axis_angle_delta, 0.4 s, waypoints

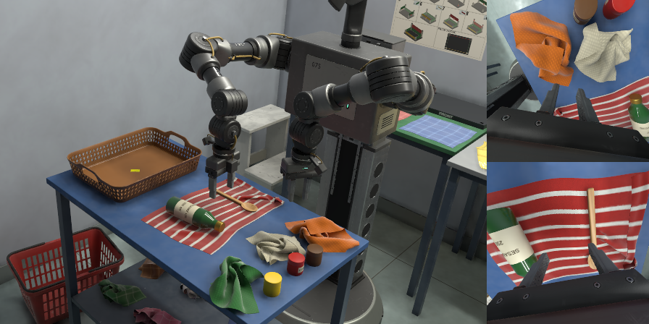R 522 -90 75, -1 0 -100, -100 -9 1, 75. L 440 140 123, 0 0 -100, 86 -51 0, 34. Base. Camera 1591 918 947, -67 -58 -47, -68 73 7

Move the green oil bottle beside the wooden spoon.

right position: 7.5 -0.6 1.6; rotation: -0.05 -0.09 0.99 2.8; gripper: 7.8
left position: 0.0 0.0 0.0
base: 0.0 0.0 0.0
